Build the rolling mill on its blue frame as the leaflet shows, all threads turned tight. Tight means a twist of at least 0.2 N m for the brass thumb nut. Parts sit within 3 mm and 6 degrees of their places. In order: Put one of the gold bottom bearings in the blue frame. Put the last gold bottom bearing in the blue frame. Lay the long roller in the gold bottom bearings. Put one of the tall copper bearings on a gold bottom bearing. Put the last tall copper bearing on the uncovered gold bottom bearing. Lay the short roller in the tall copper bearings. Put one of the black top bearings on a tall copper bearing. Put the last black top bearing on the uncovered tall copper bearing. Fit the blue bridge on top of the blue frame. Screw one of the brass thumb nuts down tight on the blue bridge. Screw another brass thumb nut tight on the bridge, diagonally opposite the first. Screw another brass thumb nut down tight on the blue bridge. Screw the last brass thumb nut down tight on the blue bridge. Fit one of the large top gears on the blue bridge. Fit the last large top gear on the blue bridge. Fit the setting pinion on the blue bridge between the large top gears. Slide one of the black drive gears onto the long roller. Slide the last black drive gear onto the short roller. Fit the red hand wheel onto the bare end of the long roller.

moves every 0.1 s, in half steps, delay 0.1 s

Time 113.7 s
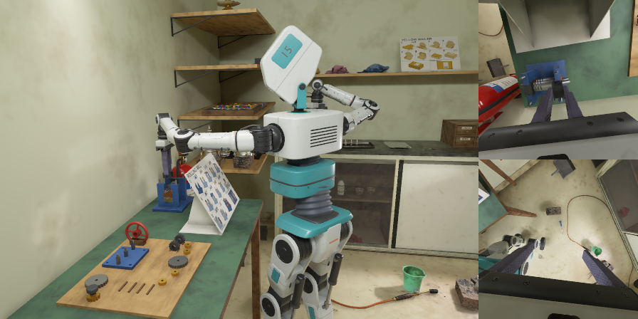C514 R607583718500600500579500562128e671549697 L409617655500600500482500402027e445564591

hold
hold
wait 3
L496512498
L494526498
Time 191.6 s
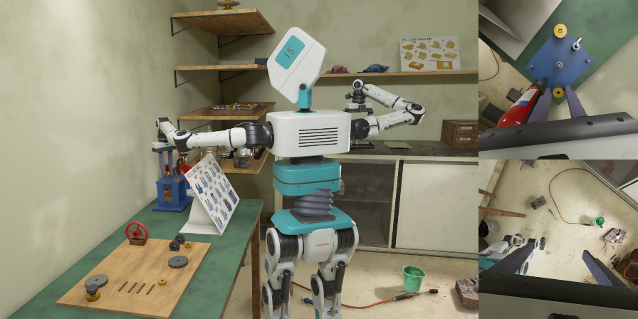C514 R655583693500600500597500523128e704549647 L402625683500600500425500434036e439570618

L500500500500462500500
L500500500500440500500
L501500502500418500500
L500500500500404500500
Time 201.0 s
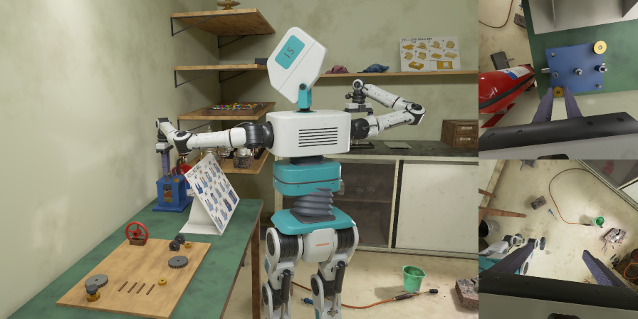C514 R655583693500600500597500523128e704549647 L402626683500600501474501403025e439571618

L502500499500572500500
L501500497500548500511
L501500497500526500500
hold
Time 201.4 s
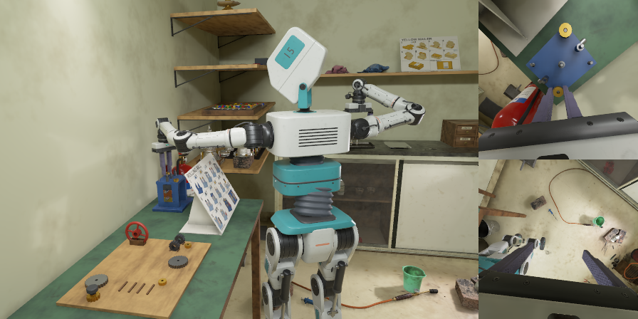C514 R655583693500600500597500523128e704549647 L402626683500600501427500431025e439570618

L500500500500496500500
L501500502500480500500
L501500502500462500500
L500500500500440500500
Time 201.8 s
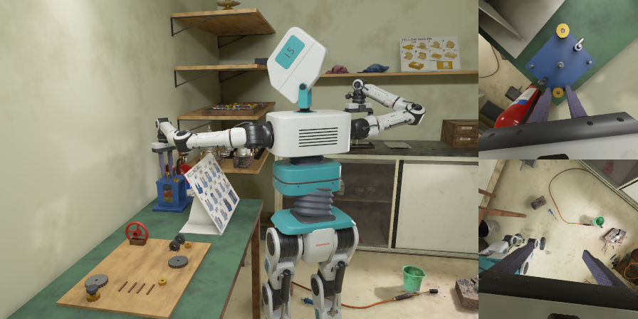C514 R655583693500600500597500523128e704549647 L402626683500600501432500427036e439570618

L500500500500418500500
L500500500500406500500
L500500500500402500500
L500500500500400500500
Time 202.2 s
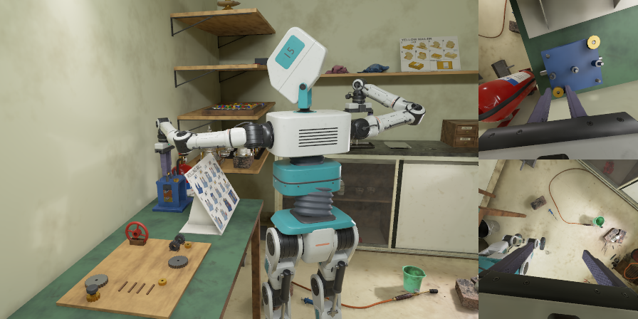C514 R655583693500600500597500523128e704549647 L402626683500600501479500402036e439571618

L499500498500400500500
L499500498500400500500e502512506
L500500500500402500500
L500502500500402500500
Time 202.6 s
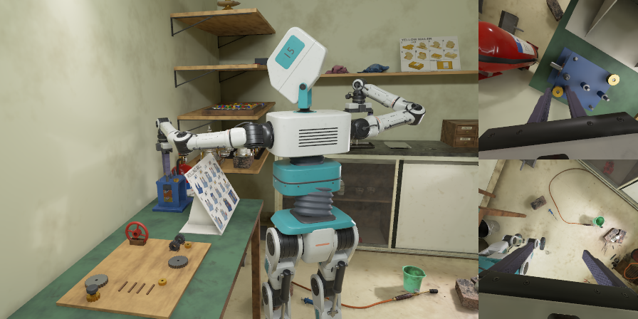C514 R655583693500600500597500523128e704549647 L402625683500600500560500420036e440573619

L500500500500400500500
L500500500500400500500
L500500500500402500500
L500500500500402500500
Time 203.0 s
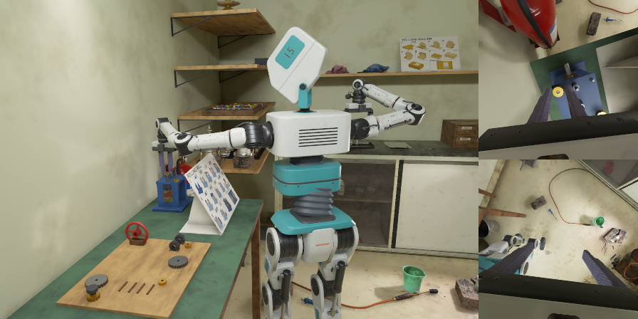C514 R655583693500600500597500523128e704549647 L402625683500600500597500474036e440573620

L500500500500400500500
L500500500500410500500
L500500500500430500500
L500500500501452502464
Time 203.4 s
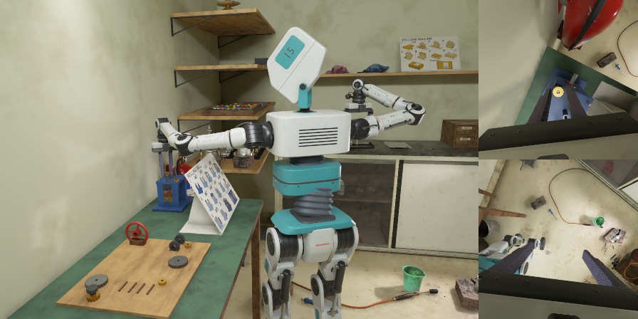C514 R655583693500600500597500523128e704549647 L402626683500600500586500551036e440574620

L500500500501474502500
L500500500500490500500
hold
hold
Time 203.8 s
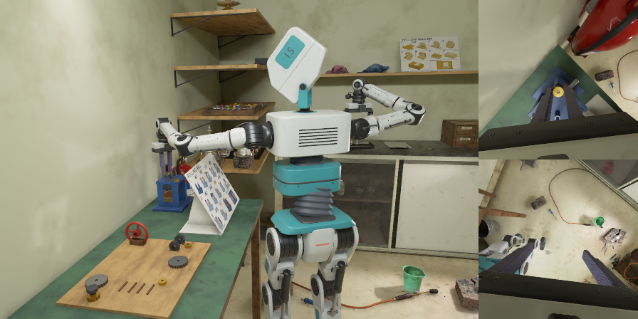C514 R655583693500600500597500523128e704549647 L402626683500600501576500565025e440574620

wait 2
L500500500500502500500
L500500500500506500500
L500500500500520500500
L500500500500538500500
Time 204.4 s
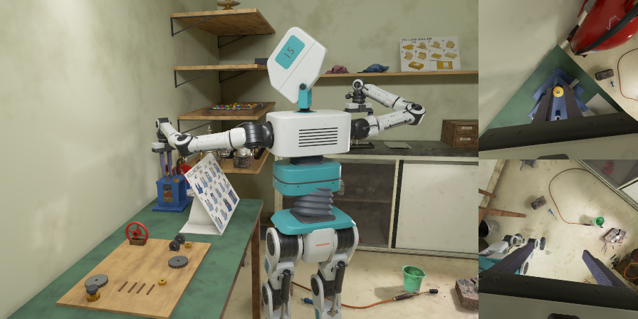C514 R655583693500600500597500523128e704549647 L402626683500600500580500560025e440574620

L500500500500560500500
L500500500500582500500
L500500500500594500500
L500500500500598500500
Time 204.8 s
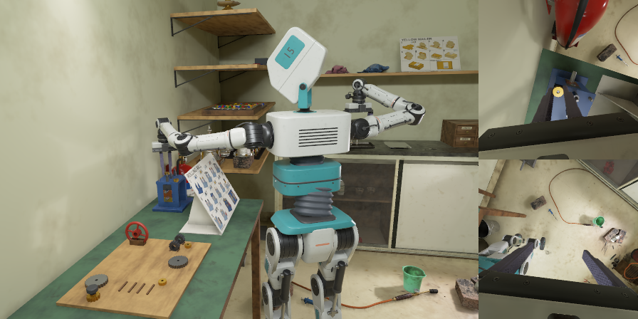C514 R655583693500600500597500523128e704549647 L402626683500600500600500506025e440573619

L500500500500600500500
L500500500500600500500
L500500500500600500500
L502500499500600500500
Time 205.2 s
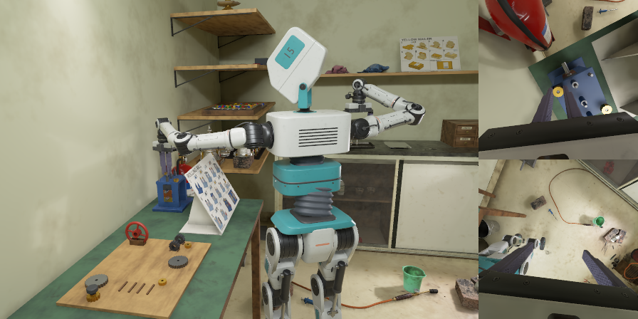C514 R655583693500600500597500523128e704549647 L402626683500600500576500435025e440572619

L502500499500598500500
L502500499500598500500
L502500499500600500500
L502500499499600498500
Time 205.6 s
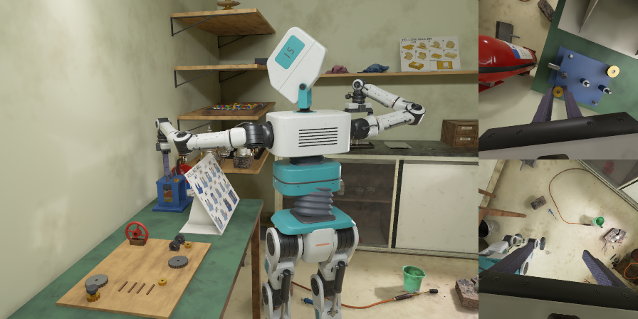C514 R655583693500600500597500523128e704549647 L402626683500600501511501401025e439571618

L502500499499600498500
L502500499500600500500
L502500499500590500500
L501500497500570500500
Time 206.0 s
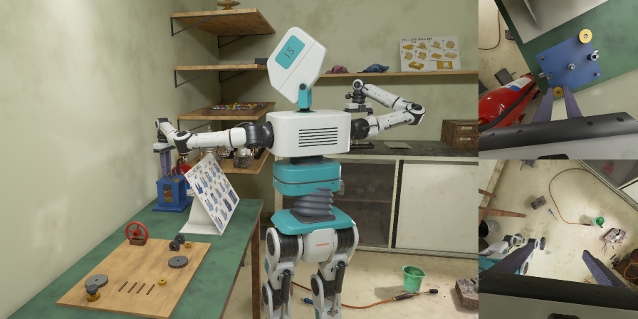C514 R655583693500600500597500523128e704549647 L402626683500600501442501419025e439570618

L501500497498548501511
L501500497498526501500
hold
L501500497499498498500
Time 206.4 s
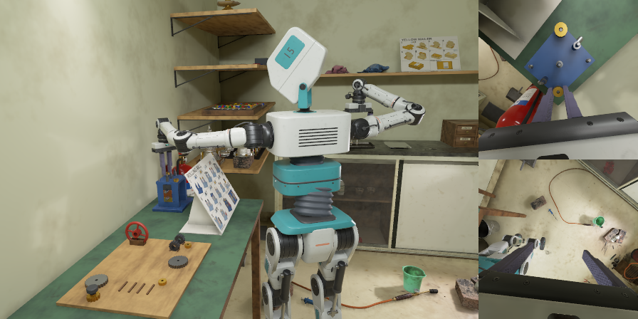C514 R655583693500600500597500523128e704549647 L402626683500600501424500434025e439570618

L501500497499482498500
L500498500500460500500
L500500500498438501500
L500500500500418500500
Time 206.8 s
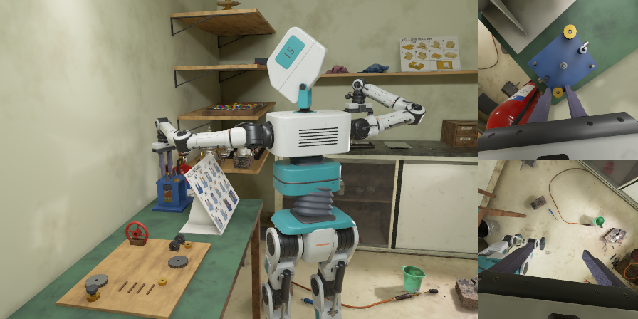C514 R655583693500600500597500523128e704549647 L402626683500600500440500420036e439570618

L500500500500406500500
L500500500500402500500
L500500500500400500500
L500500500500400500500
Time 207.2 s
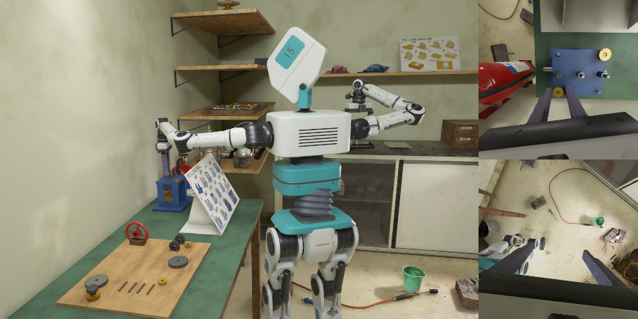C514 R655583693500600500597500523128e704549647 L402626683500600500517500401036e440571619

L500500500500400500500
L500500500500402500500
L500500500500402500500e503510501
L500500500498400501500
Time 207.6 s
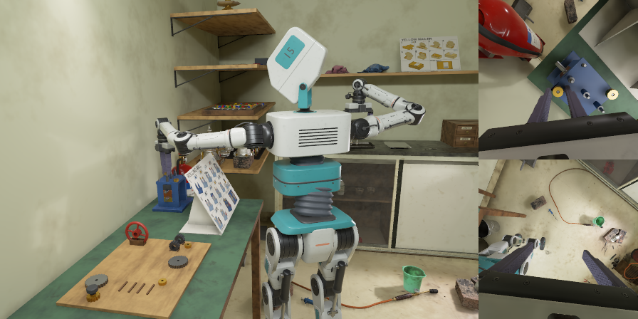C514 R655583693500600500597500523128e704549647 L402625683500600501580500440036e440572619

L500502500498400501500
L501500502501402502500
L500500500501402502500
L499500498500400500500
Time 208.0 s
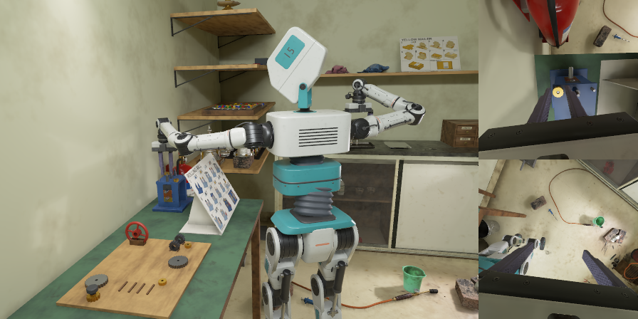C514 R655583693500600500597500523128e704549647 L402626683500600500599500511036e440573619

L500500500500412500500
L500500500500430500500
L500500500500452500464
L500500500500474500500
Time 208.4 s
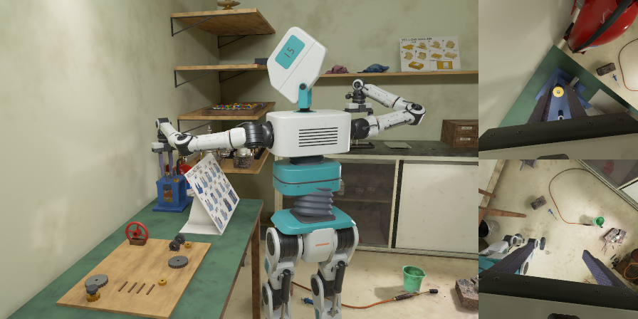C514 R655583693500600500597500523128e704549647 L402626683500600500579500561036e440574620

L500500500500490500500
hold
L500500500
L500500500500500500500
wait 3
L500500500500502500500
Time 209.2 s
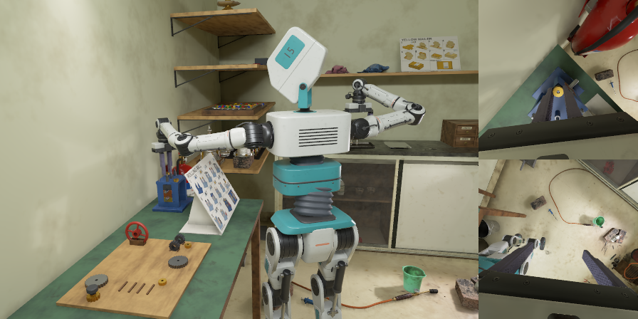C514 R655583693500600500597500523128e704549647 L402626683500600500576500565025e440574620

L500500500500506500500
L500500500500518500500
L500500500500538500500
L500500500500562500500
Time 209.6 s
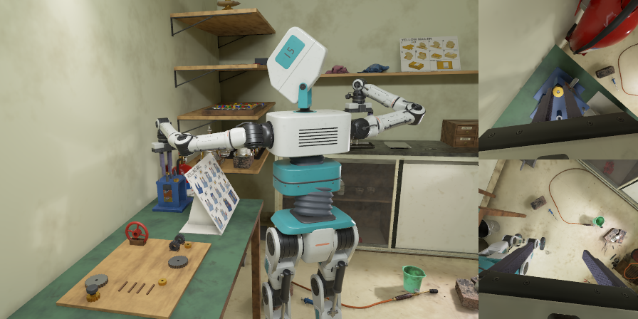C514 R655583693500600500597500523128e704549647 L402626683500600500585500552025e440574620

L500500500500584500500
L500500500500598500500
L500500500500602500500
L500500500500602500500
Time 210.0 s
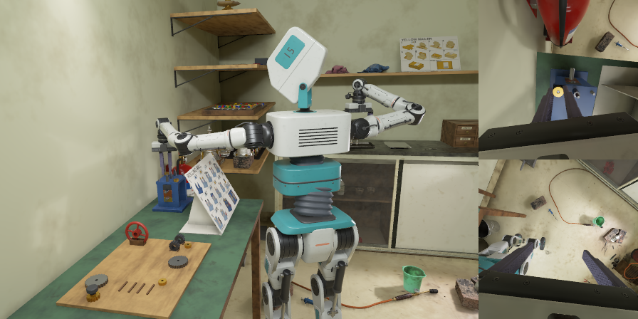C514 R655583693500600500597500523128e704549647 L402626683500600500599500485025e440573619

L500500500500602500500
L502500499500602500500
L502500499500602500500
L502500499499604498500
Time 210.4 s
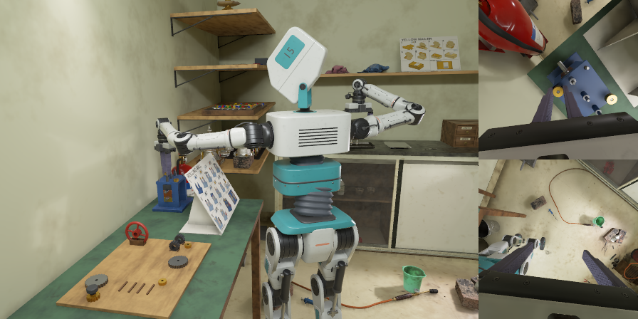C514 R655583693500600500597500523128e704549647 L402626683499600500560501420025e440572619

L502500499499604498500
L502500499500592500500
L502500499500572500500
L502500499499548498511
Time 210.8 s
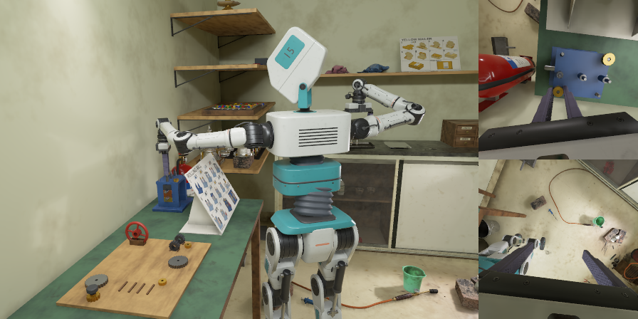C514 R655583693500600500597500523128e704549647 L402626683499600501501501400025e439571618

L502500499499526498500
hold
L502500499500498500500
L502500499500480500500
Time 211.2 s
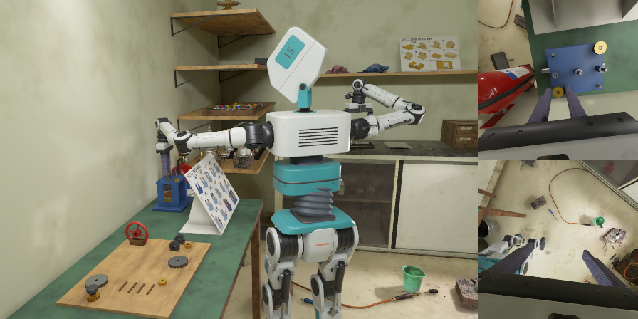C514 R655583693500600500597500523128e704549647 L402626683500600500484500401036e439571619

L499500498500460500500
L499500498500440500500
L500500500500420500500
L500500500500410500500
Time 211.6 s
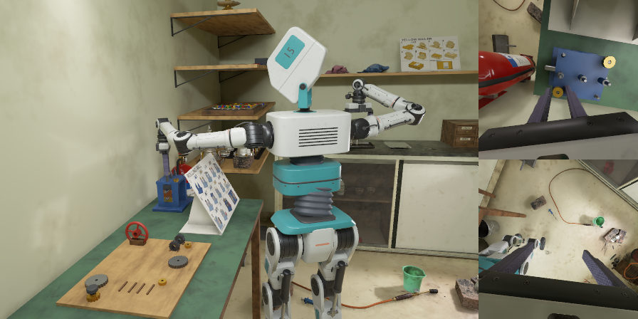C514 R655583693500600500597500523128e704549647 L402626683500600500528500404036e439571618

L500500500500406500500
L500500500500406500500e502510506
L500500500500406500500
L500502500500414500500
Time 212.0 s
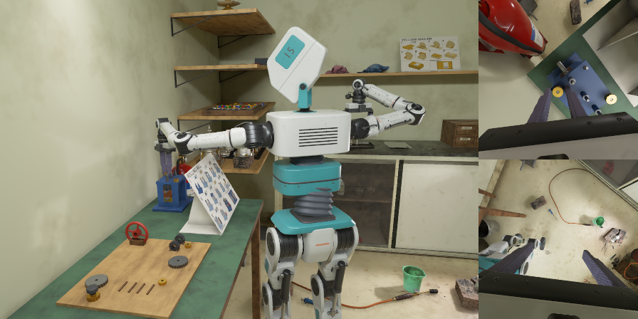C514 R655583693500600500597500523128e704549647 L402626683500600500585500447036e440573619

L500500500500432500500
L500500500500454500464
L500500500500474500500
L500500500500488500500
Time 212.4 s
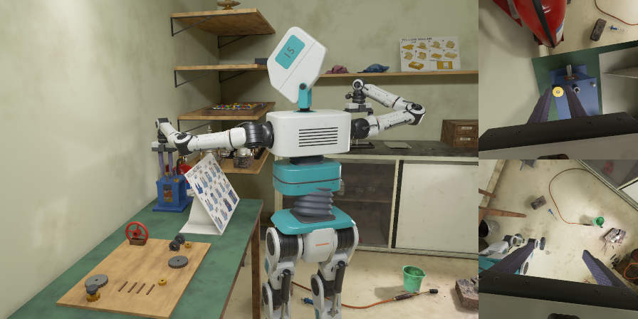C514 R655583693500600500597500523128e704549647 L402626683500600500598500482036e440573619

hold
hold
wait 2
L501500502500504500500
L501500502500506500500
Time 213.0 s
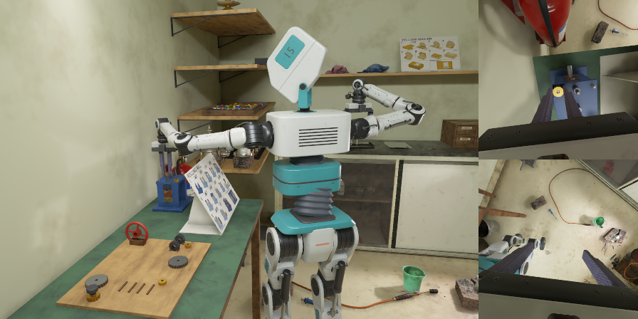C514 R655583693500600500597500523128e704549647 L402626683500600500598500483025e440573619

L501500502500518500500
L500500500500538500500
L500500500500556500500
L500500500500566500500
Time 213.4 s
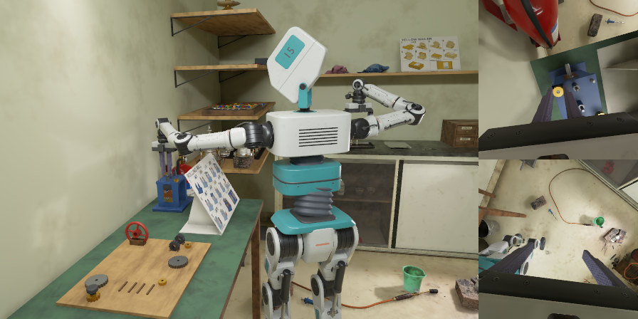C514 R655583693500600500597500523128e704549647 L402626683500600500590500457025e440573619

L503500501500570500500
L503500501500572500500
L503500501500570500500
L502500499499562498500
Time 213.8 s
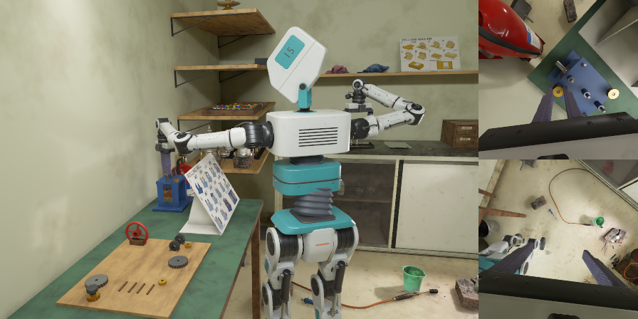C514 R655583693500600500597500523128e704549647 L402626683499600500556501417025e440572619

L502500499499546498500
L502500499500528500500
L502500499500514500500
hold
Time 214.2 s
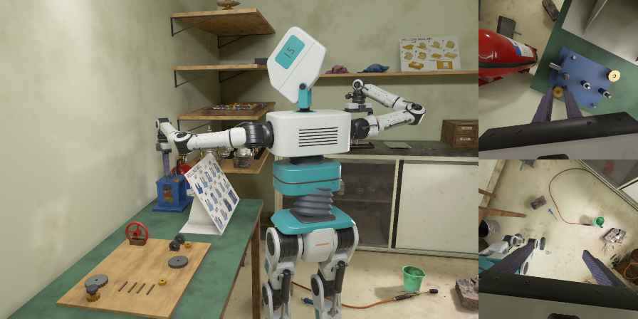C514 R655583693500600500597500523128e704549647 L402626683499600500536501407025e440572619

hold
L502500499500504500500
L502500499500512500500
L502500499499520498500
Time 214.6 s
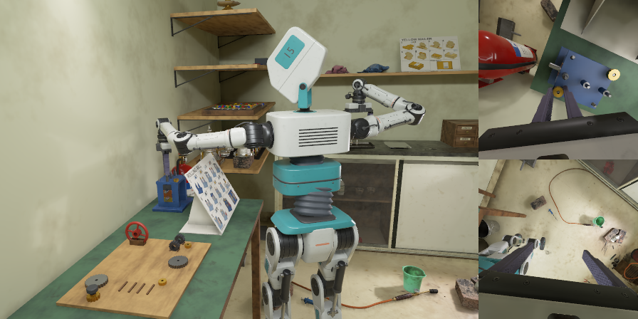C514 R655583693500600500597500523128e704549647 L402626683500600501533501405026e440572619

L499500498499524498500
L499500498500524500500
hold
hold
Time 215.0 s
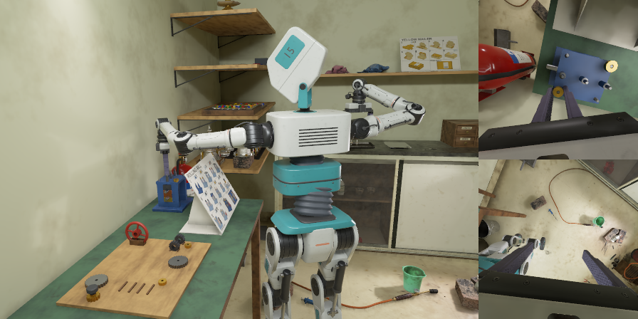C514 R655583693500600500597500523128e704549647 L402626683500600501519501402026e440571619

hold
L502500499500508500500
L502500499500516500500
L499500498498522501500
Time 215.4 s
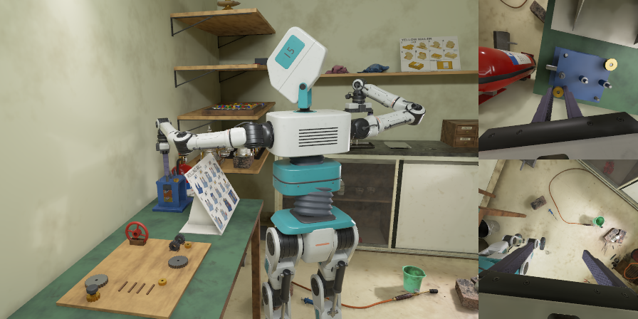C514 R655583693500600500597500523128e704549647 L402626683500600501514501401026e440571618

L499500498498524501500
L500500500500518500500
hold
hold
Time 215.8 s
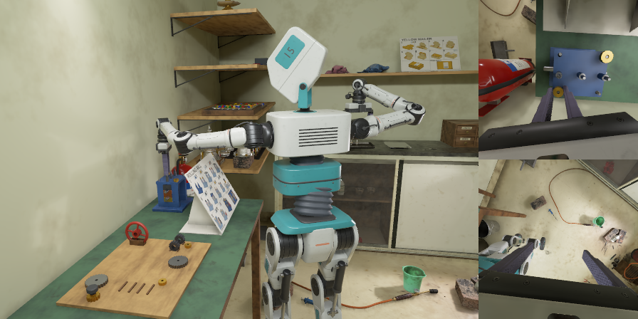C514 R655583693500600500597500523128e704549647 L402626683500600500501500400025e440571619

L499500498500504500500
L499500498500512500500
L502500499500518500500
L502500499500522500500
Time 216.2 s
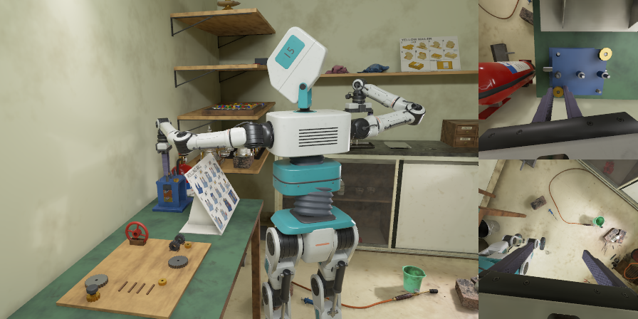C514 R655583693500600500597500523128e704549647 L402626683500600501493501400025e439571618

L499500498499522498500
L499500498
L500500500498504501500
hold
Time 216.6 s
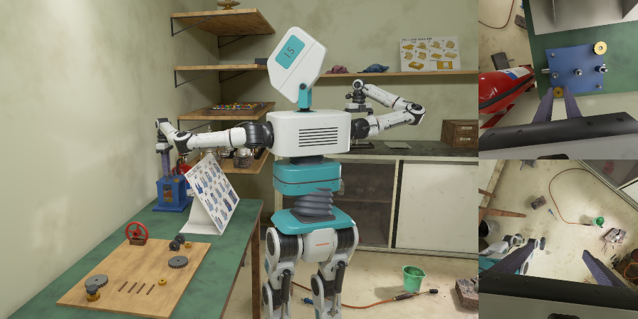C514 R655583693500600500597500523128e704549647 L402626683500600501484501401024e440571619

hold
L499500498500506500500
L499500498500514500500
L499500498500522500500
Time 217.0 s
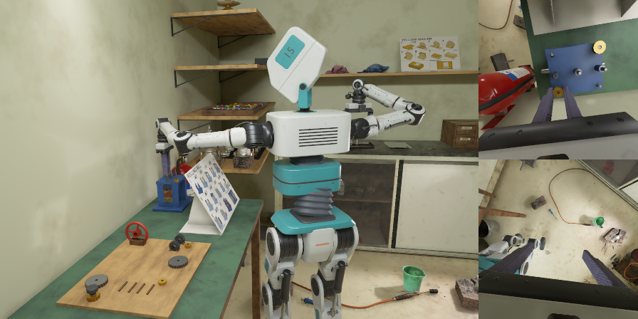C514 R655583693500600500597500523128e704549647 L402626683500600500479500402024e440571619

L502500499500526500500
L502500499500520500500
hold
hold
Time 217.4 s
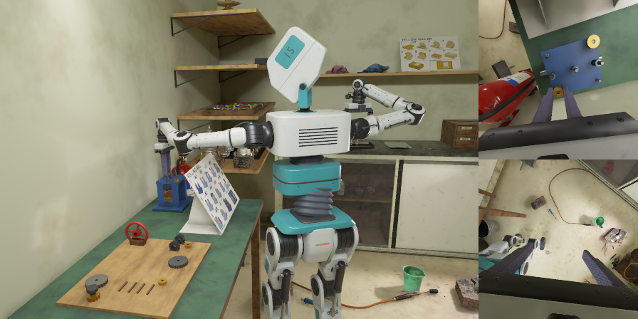C514 R655583693500600500597500523128e704549647 L402626683500600501468501405024e439571618

L499500498498506501512
hold
hold
L502500499500502500500
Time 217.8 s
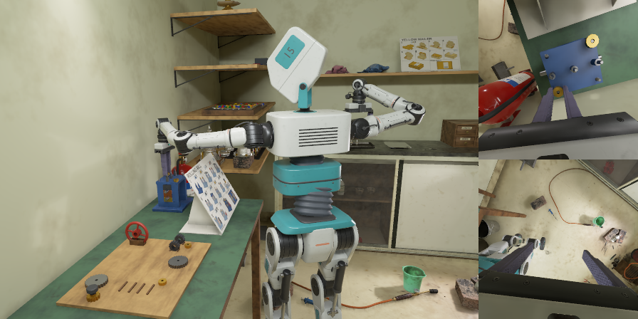C514 R655583693500600500597500523128e704549647 L402626683500600500467500406025e440571619

hold
L500500500
hold
hold
L500478500
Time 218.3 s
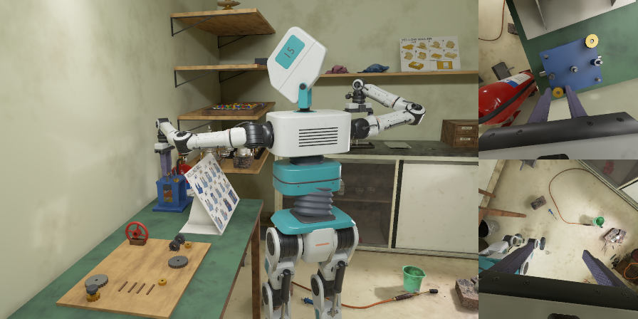C514 R655583693500600500597500523128e704549647 L402626683500600500467500406036e439571618

L503456501
L519448499
L542446496
L571444493
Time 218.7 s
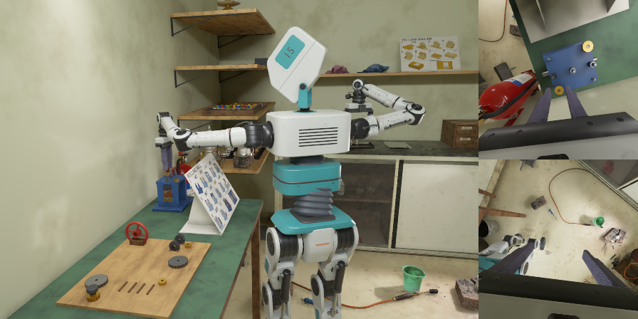C514 R655583693500600500597500523128e704549647 L407615682499600500467500406036e439568617

L591442491
L599444488e492482475
L593452490e494474479
L566476493
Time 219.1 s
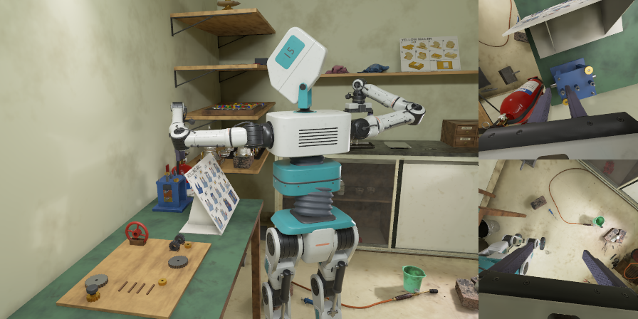C514 R655583693500600500597500523128e704549647 L427603680499600501467500406036e437564611

L537500496
L514508498
hold
hold
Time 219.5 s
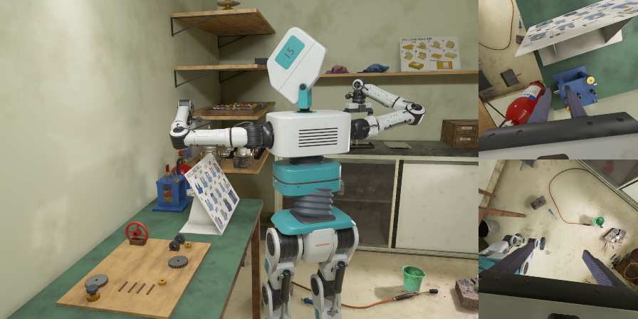C514 R655583693500600500597500523128e704549647 L432603679499600500467500406036e437564610

hold
B500500504
B500500516
B500500532
R498500501 L499502496 B500500547
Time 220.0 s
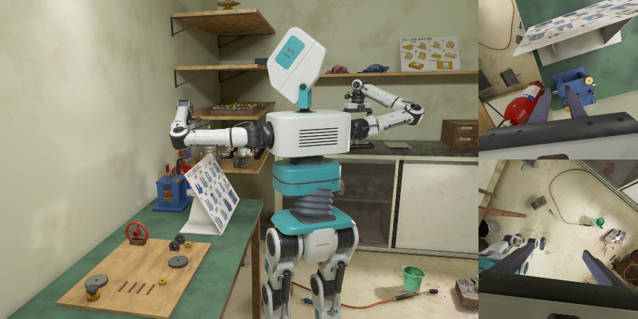C514 R652583696500600500597500526128e701549653 L429603675500600500470500405036e437564604

R496500501 B500500558
L499500498 B500500565
B500500567
R500500500 L500500500 B500500564
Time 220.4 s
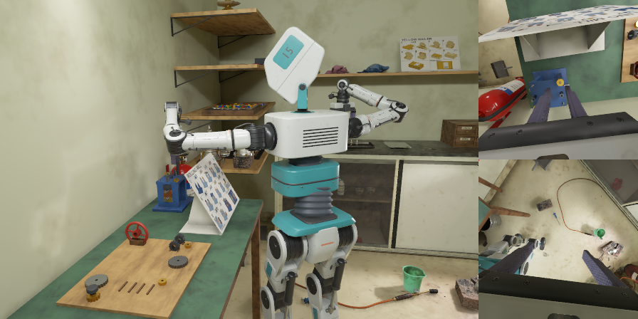C514 R636583707500600500591500541128e692549670 L419603651500600500485500401036e437564583

B500500557
B500500546
R502500500 B500500532
L500500502 B500500515
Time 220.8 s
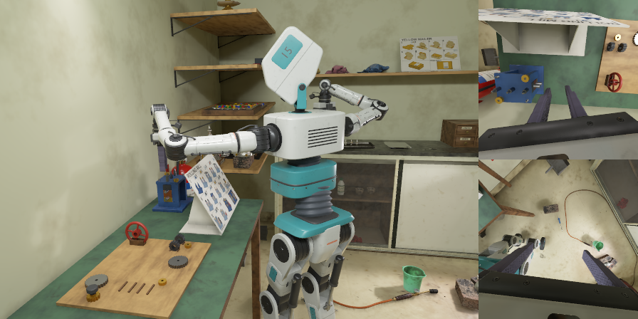C514 R614583716500600500582500557128e675549692 L411603620500600500504500400036e443564556

R504500500 L502500504
hold
R500500500
hold
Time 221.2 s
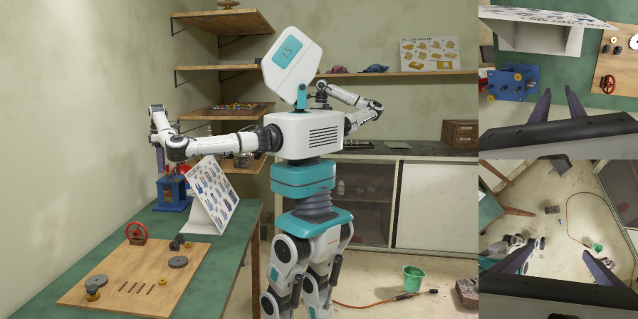C514 R613583717500600500581500558128e675549692 L412603619500600500505500400036e443564556

L498500500
hold
hold
L502486492500498500500
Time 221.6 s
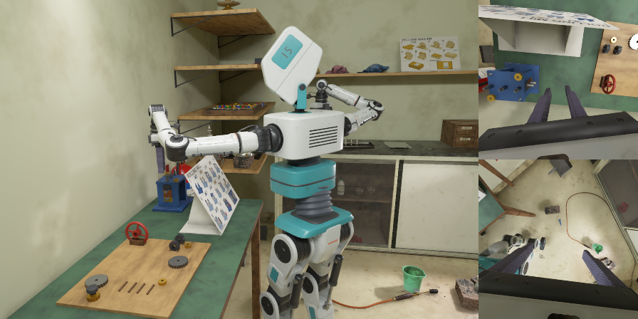C514 R613583717500600500581500558128e675549692 L411603619500600500505500400036e443564556

L504478476500494500500
L510498440500484500500
L517526408500474500500
L521538390500470500500
